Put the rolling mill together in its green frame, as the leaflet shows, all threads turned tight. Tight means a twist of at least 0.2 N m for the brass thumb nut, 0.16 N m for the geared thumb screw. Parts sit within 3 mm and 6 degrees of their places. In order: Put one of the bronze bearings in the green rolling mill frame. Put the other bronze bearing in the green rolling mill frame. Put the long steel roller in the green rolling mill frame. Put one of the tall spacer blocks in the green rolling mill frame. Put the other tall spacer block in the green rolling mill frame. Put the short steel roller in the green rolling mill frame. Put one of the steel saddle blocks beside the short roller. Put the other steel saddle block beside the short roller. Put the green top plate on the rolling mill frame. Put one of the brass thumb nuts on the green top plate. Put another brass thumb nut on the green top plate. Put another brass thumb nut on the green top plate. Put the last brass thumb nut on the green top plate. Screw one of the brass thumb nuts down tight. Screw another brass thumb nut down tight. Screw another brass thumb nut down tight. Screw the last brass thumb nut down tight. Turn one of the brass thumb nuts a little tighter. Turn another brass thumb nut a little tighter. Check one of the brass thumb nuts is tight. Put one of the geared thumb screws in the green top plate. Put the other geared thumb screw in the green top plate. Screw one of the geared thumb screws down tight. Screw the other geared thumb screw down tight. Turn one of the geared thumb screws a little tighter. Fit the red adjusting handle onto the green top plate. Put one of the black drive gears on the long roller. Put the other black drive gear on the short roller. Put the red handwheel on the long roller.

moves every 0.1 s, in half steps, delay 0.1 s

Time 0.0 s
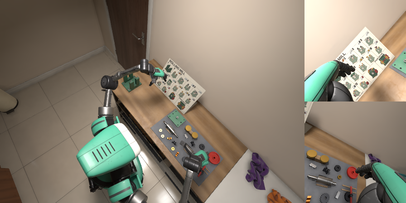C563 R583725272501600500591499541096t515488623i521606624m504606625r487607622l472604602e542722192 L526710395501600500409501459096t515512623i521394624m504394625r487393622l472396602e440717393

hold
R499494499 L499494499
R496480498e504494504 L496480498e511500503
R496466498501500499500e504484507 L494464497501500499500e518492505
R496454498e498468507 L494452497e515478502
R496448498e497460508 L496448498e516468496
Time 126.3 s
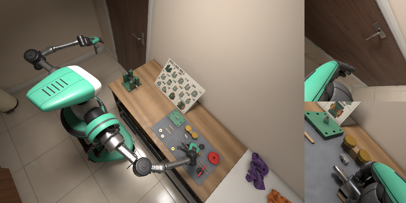C563 R594785295499600501557500582037t516523625i520577625m504572626r487568622l473570609e503720257 L401733496507598520467521408096t515512623i521394624m504394625r487393622l472396602e312700424

R460432548t500531489r501495499
R448440562
R445448567
R445452567
R447452566
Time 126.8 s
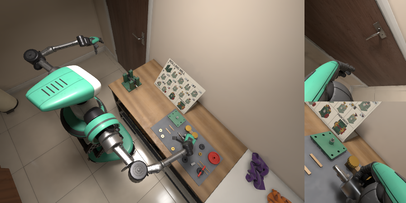C563 R582771309499600501557500582037t516523625i520577625m504572626r487569622l473570609e498709251 L400733496507598520467521408096t515512623i521394624m504394625r487393622l472396602e312700424

R447450566
R444450566501500501500
R444452566
R445452567
R444454569
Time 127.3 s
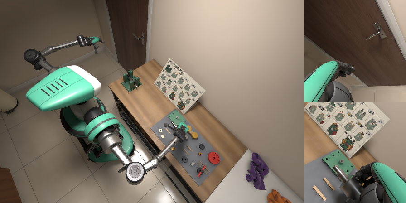C563 R568760326499600501557500582037t516523625i520576625m504572626r487569622l473570609e495702249 L400733496507598520467521408096t515512623i521394624m504394625r487393622l472396602e312700424

R444458569
R442464570
R441470571
R439476573
R439482573503500500500t499531489i501483497
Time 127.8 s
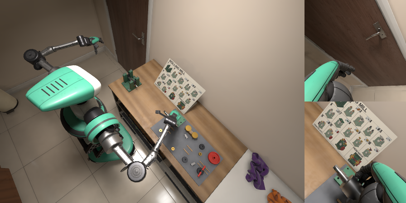C563 R553753345499600501557500582037t516523625i520576625m504572626r487569622l473570609e497706251 L400733496507598520467521408096t515512623i521394624m504394625r487393622l472396602e312700424

R439488573
R439492573e534564545
R439492573e535564555
R441492574e534562564
R438494574e533554571
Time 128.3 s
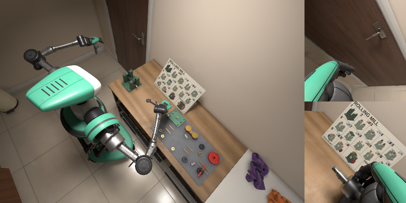C563 R537752365498600503557499582037t514522624i522576625m504572626r488569622l473570609e505721261 L400733496507598520467521408096t515512623i521394624m504394625r487393622l472396602e312700424

R438494574
R439492573500498500500
R439492573
R438492574
R438492574
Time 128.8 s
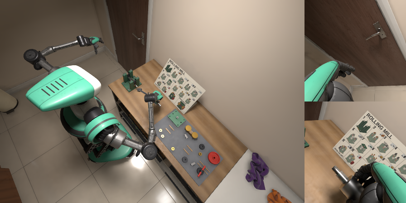C563 R522752385498600503557499582037t514522624i522576625m504572626r488569622l473570609e513734281 L400733496507598520467521408096t515512623i521394624m504394625r487393622l472396602e312700424

R439494573
R439494573t502531490i499485497r500494498
R438492571
R438492571503500500500
R441492571
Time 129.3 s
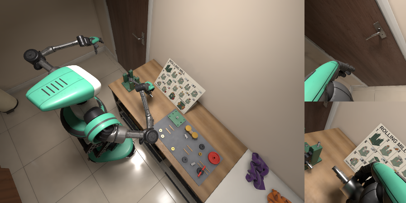C563 R506752404498600503557499582037t515522625i521576625m504572626r487569622l473570609e514740306 L400733496507598520467521408096t515512623i521394624m504394625r487393622l472396602e312700424

R439492573
R439492573
R438492571
R439492570e473486580
R438492571e470484577
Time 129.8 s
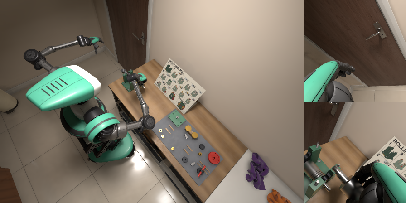C563 R490752424497600503557499582037t515522625i521576625m504572626r487569622l473570609e509740329 L400733496507598520467521408096t515512623i521394624m504394625r487393622l472396602e312700424

R441492571e465484574
R441492571e459484574
R444494569501500501500e457486565
R445498562e457488556
R459508547e466490540
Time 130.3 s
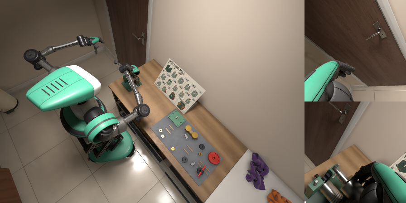C563 R476752442497600503557499582037t515522625i521576625m504572626r487569622l473570609e499737349 L400733496507598520467521408096t515512623i521394624m504394625r487393622l472396602e312700424

R476522527e481502518
R491522511e493508504
Re499506499
hold
R500492497
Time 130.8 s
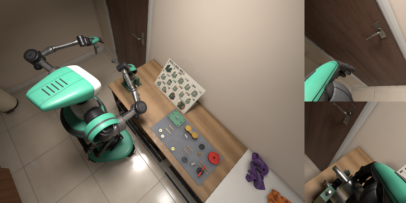C563 R470757449497600504557499582037t515522625i521576625m504572626r487569622l473570609e494737354 L400733496507598520467521408096t515512623i521394624m504394625r487393622l472396602e312700424

hold
hold
R499498499500502500500
R500502497501504501500
R500506497
R500506497
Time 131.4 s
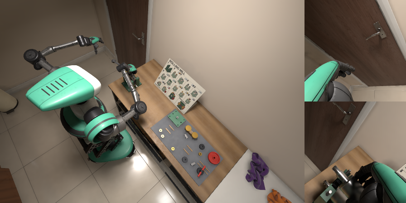C563 R470758449496600504558499582037t515522625i521576625m504572626r487569622l473570609e493738354 L400733496507598520467521408096t515512623i521394624m504394625r487393622l472396602e312700424

R499506499
R499504499
R502500496
R502496493
R500496494499500499500
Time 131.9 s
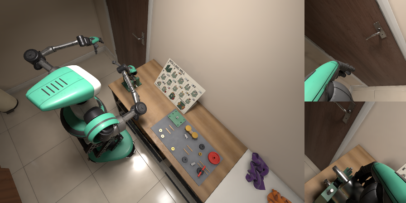C563 R470761449496600505558499581037t515522625i521576625m504572626r487569622l473570609e494739353 L400733496507598520467521408096t515512623i521394624m504394625r487393622l472396602e312700424

R500500497496500496500
R499504501495500494500
R497504500495500494500
R497500500496500496500
hold
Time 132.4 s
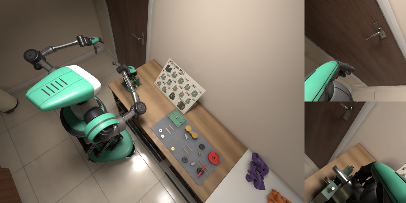C563 R470764449499600501558499581037t515522625i521576625m504572626r487569622l473570609e493739354 L400733496507598520467521408096t515512623i521394624m504394625r487393622l472396602e312700424

hold
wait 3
R497492497
hold
hold
hold
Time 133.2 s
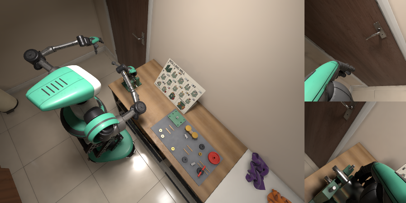C563 R470764449500600501558500581037t515522625i521576625m504572626r487569622l473570609e492739354 L400733496507598520467521408096t515512623i521394624m504394625r487393622l472396602e312700424

R499502499499496499500
R499510499496494498500
R501518499496496498500
R500520500
R499518499500500497500
R500512497
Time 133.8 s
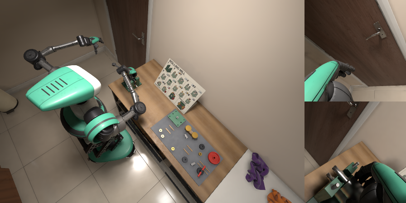C563 R470769449500600498556501583037t515522625i521576625m504572626r487569622l473570609e492741354 L400733496507598520467521408096t515512623i521394624m504394625r487393622l472396602e312700424

R500504497t502531490r501494498
hold
hold
R499500499t501524493i500488498m501491498r500496499
Rt500508498i500496499m500497499r500499500
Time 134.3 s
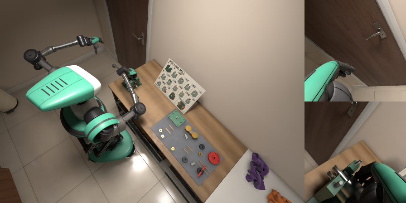C563 R470771449501600499556500583037t516522625i521576625m504572626r488568622l473570609e492742353 L400733496507598520467521408096t515512623i521394624m504394625r487393622l472396602e312700424

R497498497t500499500i500501500m500501500r500501500l500501500
Rt500499500i500501500m500501500r500501500l500502500
Rt500498500i500501500m500501500r500502500l500503500
Rt500498500i500502500m500502500r500502500l500503500
Rt499493500i500505500m500505499r500507500l500507500
